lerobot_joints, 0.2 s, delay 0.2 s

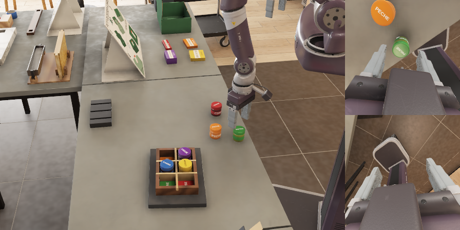R joints 36 2 36 127 -1 16 -13, 252 -328 1082, -1 0 -100, -38 -92 0, 94. L joints 3 45 45 107 0 -17 -28, 289 199 879, 1 0 -100, -43 -90 0, 64. Torso joints 869. Base. Camera 143 1344 1707, 26 -77 -58, -95 -31 -1
{"right_j1.pos": 35.8, "right_j2.pos": 1.8, "right_j3.pos": 35.5, "right_j4.pos": 126.6, "right_j5.pos": -0.9, "right_j6.pos": 16.2, "right_j7.pos": -12.5, "right_grip.pos": 100, "left_j1.pos": 2.8, "left_j2.pos": 44.7, "left_j3.pos": 44.7, "left_j4.pos": 107.2, "left_j5.pos": -0.3, "left_j6.pos": -17.1, "left_j7.pos": -28.2, "left_grip.pos": 68, "t1.pos": 869.2, "forward.pos": 0.0, "left.pos": 0.0, "turn_left.pos": 0.0}

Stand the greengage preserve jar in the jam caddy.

{"right_j1.pos": 35.8, "right_j2.pos": 1.8, "right_j3.pos": 35.5, "right_j4.pos": 126.6, "right_j5.pos": -0.9, "right_j6.pos": 16.2, "right_j7.pos": -12.5, "right_grip.pos": 100, "left_j1.pos": 4.2, "left_j2.pos": 48.0, "left_j3.pos": 45.6, "left_j4.pos": 104.6, "left_j5.pos": -0.4, "left_j6.pos": -18.7, "left_j7.pos": -29.5, "left_grip.pos": 68, "t1.pos": 869.1, "forward.pos": 0.0, "left.pos": -0.1, "turn_left.pos": 0.0}
